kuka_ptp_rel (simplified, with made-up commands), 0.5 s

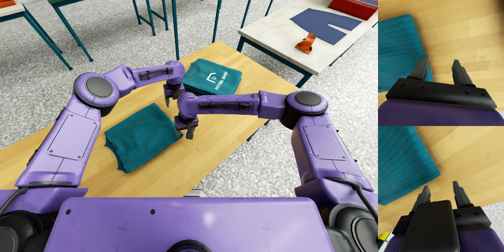R joints 83 19 78 97 -71 -85 86, 432 21 877, -3 10 -99, 30 -95 -10, 59. L joints 96 2 49 50 -37 -82 -99, 612 83 879, -3 10 -99, 30 -95 -10, 59. Torso joints 789. Base. Head 0 60. Camera 117 0 1488, 50 0 -87, 0 -100 0

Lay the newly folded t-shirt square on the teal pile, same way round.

R: PTP_REL {A1 -1.93, A2 -4.32, A3 1.79, A4 -7.62, A5 2.58, A6 -1.57, A7 -15.03}
R: GRIP(55.6)
L: PTP_REL {A1 -0.76, A2 4.35, A3 -2.92, A4 -3.30, A5 3.01, A6 -1.12, A7 4.07}
L: GRIP(55.7)
